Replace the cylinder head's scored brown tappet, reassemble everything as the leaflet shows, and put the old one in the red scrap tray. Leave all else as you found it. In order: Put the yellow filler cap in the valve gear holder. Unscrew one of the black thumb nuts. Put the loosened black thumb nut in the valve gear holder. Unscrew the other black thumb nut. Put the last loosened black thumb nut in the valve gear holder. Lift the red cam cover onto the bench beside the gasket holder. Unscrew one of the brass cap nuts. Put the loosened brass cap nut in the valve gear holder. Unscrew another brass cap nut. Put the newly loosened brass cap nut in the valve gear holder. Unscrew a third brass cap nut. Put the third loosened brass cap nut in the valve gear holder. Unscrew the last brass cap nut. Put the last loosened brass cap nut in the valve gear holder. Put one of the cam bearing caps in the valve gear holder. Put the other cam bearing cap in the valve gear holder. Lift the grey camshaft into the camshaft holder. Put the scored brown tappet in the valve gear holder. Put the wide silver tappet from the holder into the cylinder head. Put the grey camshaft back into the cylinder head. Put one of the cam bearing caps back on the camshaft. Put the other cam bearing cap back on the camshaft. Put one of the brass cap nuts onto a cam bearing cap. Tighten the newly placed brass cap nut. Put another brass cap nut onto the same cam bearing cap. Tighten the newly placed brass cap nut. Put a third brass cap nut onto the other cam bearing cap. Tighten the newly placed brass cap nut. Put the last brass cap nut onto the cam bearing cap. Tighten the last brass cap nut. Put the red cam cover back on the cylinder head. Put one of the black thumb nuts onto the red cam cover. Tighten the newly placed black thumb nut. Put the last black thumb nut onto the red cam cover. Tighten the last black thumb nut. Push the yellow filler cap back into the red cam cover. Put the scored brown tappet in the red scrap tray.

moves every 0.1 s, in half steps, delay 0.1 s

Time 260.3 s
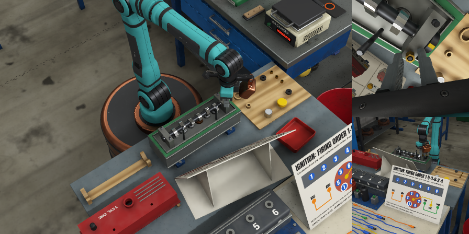C554 R521848511500600500524500597023

R499498503500628500500
R498498501499626498500
R499498502498626499500
R497498501500626500500
R499498502500628500500
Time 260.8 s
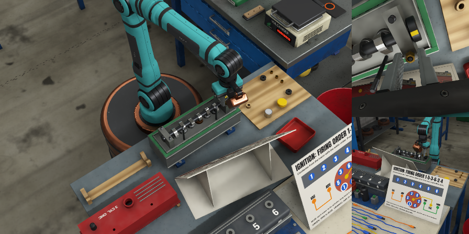C554 R521848511500600500595500531023

R500498500500628500500
R498498502500626500500
R498498501500626500500
R498498501500626500500
R498498501500628500500
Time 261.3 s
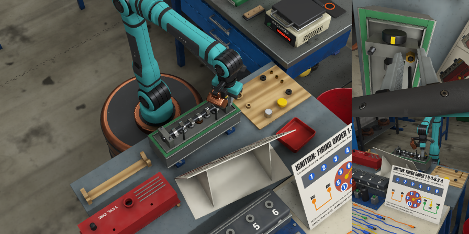C554 R521848511500600500570500429023

R499498502500628500500
R499498502502626501500
R499498502502618501500
R500498502500582500500
R498498502500540500500
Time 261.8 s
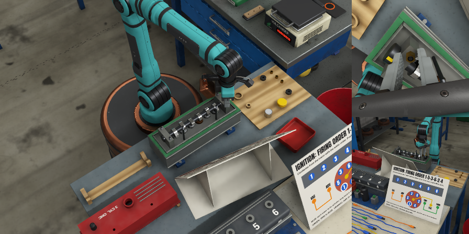C554 R521848511500600500481500402023

hold
R498498501500500500477
hold
R498496501500500500500
hold
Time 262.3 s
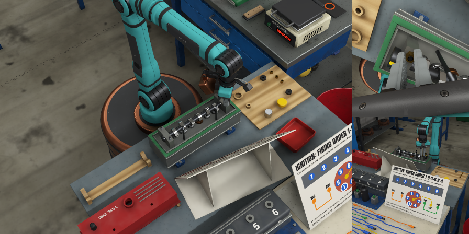C554 R521848511500600500472500404012

R499496502500492500500
R499496502500454500500
R499496502500412500500
R498496502500384500500
R498496502500376500500
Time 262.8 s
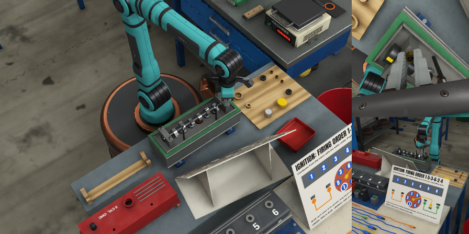C554 R521848511500600500506500400012

R500496502500374500500
R499496502500374500500
R499496502500374500500
R499496501500374500500
R500496503500372500500
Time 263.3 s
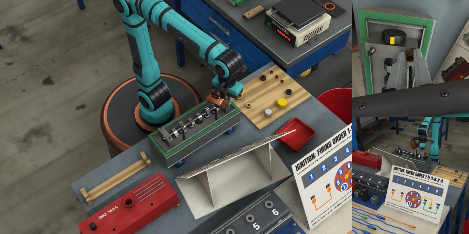C554 R521848511500600500587500451012

R499496503500372500500
R498496502500374500500
R498496502500374500500
R498496502500374500500
R499494502500372500500
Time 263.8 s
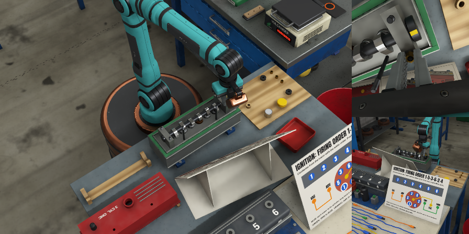C554 R521848511500600500583500556012

R499494502500372500500
R499494501500374500500
R499494503502374499500
R499494503500374500500
R498494502500372500500
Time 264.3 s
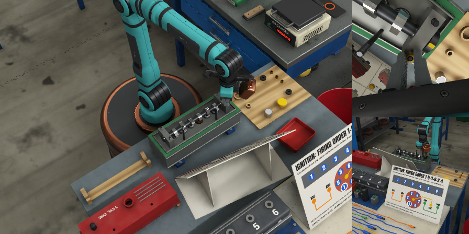C554 R521848511500600500497500600012

R498494502500372500500
R498494501502374500500
R499494502502374501500
R499494502500374500500
R499494501500372500500
